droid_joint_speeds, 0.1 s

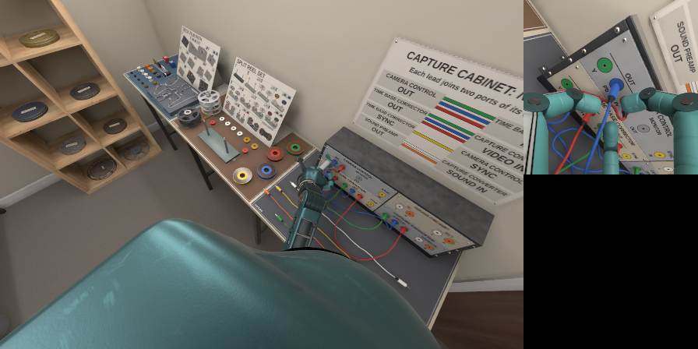R joints -20 1 114 17 -58 59, 571 148 1005, 96 -6 -27, 8 -87 48, 29, tips 0 -21 136, 19 11 137, -21 12 137. Torso joints 732. Base. Camera 81 47 1614, 40 37 -84, 68 -73 0

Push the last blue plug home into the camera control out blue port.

[0.01, -0.01, 0.01, 0.01, 0.00, -0.01, 0.82, 0.000, 0.000, 0.000, 0.000, 0.000, 0.000, 0.000, 0.000, 0.000, 0.000, 0.000, 0.000, 0.00]
